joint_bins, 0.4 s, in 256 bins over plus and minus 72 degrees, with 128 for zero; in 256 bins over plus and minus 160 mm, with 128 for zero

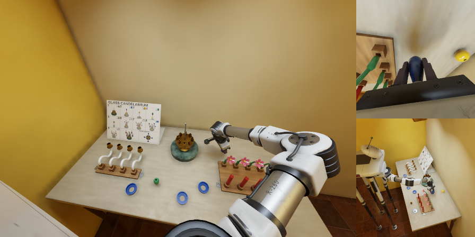R joints 39 105 -122 95 -101 64 114, 818 -62 842, 23 -31 -92, 80 60 0, 35. Torso joints 679. Base. Camera 250 32 1484, 73 29 -62, 37 -93 0

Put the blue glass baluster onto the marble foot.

132 136 149 144 131 140 118 0 127 128 128 128
